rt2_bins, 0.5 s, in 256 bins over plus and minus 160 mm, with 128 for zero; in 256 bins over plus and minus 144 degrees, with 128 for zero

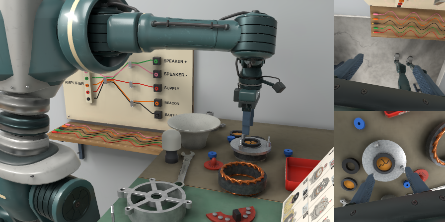R 432 -434 105, 0 0 -100, -99 -17 0, 68. L 442 372 251, 0 0 -100, 0 -100 0, 110. Base. Camera -543 -737 481, 81 49 -31, 51 -86 -2

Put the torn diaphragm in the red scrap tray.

0 135 124 122 128 128 130 98 128 128 128 128 128 128 0 128 128 128
